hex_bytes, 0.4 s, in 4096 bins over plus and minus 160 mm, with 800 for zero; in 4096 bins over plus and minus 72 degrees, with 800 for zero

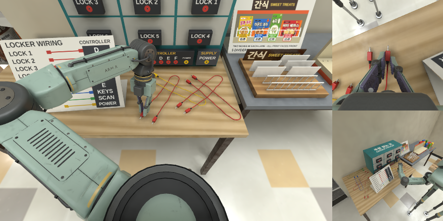R -96 524 396, -8 97 -22, -93 1 37, 12. Base. Head 0 53. Camera 566, 0 80 60, 100 0 0

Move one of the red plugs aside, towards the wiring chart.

A6EA5A4F689577C536FF5800800800800800
